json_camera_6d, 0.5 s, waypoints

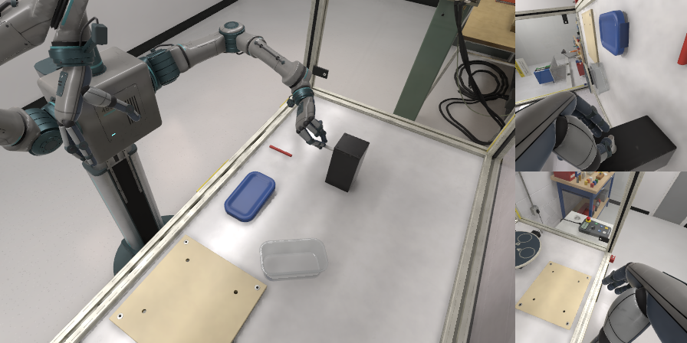R -266 -61 594, 45 57 69, -58 77 -26, 93, tips 15 -10 122, 21 103 119, 4 105 123, -13 105 119, -28 101 98. L 194 -89 969, 71 70 8, 54 -62 57, 9, tips 16 -38 119, 23 -62 122, 6 -63 121, -9 -31 76, -18 -32 69. Camera 1715, 2 -66 -75
{"right": {"position": [-0.266, -0.061, 0.594], "rotation": [0.681, 0.279, -0.677, -0.578, 0.772, -0.264], "gripper": 0.093, "thumb": [0.015, -0.010, 0.122], "index": [0.021, 0.103, 0.119], "middle": [0.004, 0.105, 0.123], "ring": [-0.013, 0.105, 0.119], "little": [-0.028, 0.101, 0.098]}, "left": {"position": [0.194, -0.089, 0.969], "rotation": [-0.447, 0.363, 0.818, 0.540, -0.619, 0.570], "gripper": 0.009, "thumb": [0.016, -0.038, 0.119], "index": [0.023, -0.062, 0.122], "middle": [0.006, -0.063, 0.121], "ring": [-0.009, -0.031, 0.076], "little": [-0.018, -0.032, 0.069]}}

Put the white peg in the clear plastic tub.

{"right": {"position": [-0.266, -0.061, 0.594], "rotation": [0.681, 0.279, -0.677, -0.578, 0.772, -0.263], "gripper": 0.093, "thumb": [0.015, -0.010, 0.122], "index": [0.021, 0.103, 0.119], "middle": [0.004, 0.105, 0.123], "ring": [-0.013, 0.105, 0.119], "little": [-0.028, 0.101, 0.098]}, "left": {"position": [0.211, -0.074, 0.970], "rotation": [-0.446, 0.363, 0.818, 0.541, -0.618, 0.570], "gripper": 0.021, "thumb": [0.015, -0.030, 0.122], "index": [0.023, -0.066, 0.123], "middle": [0.006, -0.066, 0.123], "ring": [-0.009, -0.031, 0.078], "little": [-0.018, -0.032, 0.070]}}
